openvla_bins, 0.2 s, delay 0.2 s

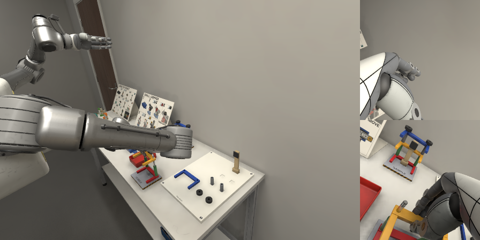R -171 173 973, 9 88 47, 83 -32 45, 12, tips 16 34 135, 23 61 135, 9 63 135, -11 47 61. L -354 -380 874, 99 -3 11, 11 30 -95, 104, tips 9 10 133, 25 -112 135, 7 -113 135, -11 -113 131. Base. Camera 684, -9 -90 -42

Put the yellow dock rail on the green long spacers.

128 135 131 128 128 128 1 128 128 128 128 128 128 128 128 128 128 128 128 128 128 128 128 128 128 255 128 128 128 128 128 128 128 128 128 128 128 128 128 128 128
